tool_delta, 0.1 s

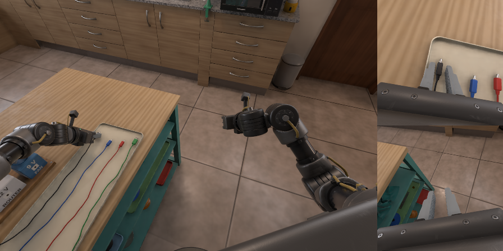R 169 570 510, -12 71 69, 98 0 18, 22. L -433 690 524, 20 77 60, 95 0 -32, 22. Camera 712, 0 77 64, 100 0 0

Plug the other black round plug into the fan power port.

R500500500 L500500500500500500478
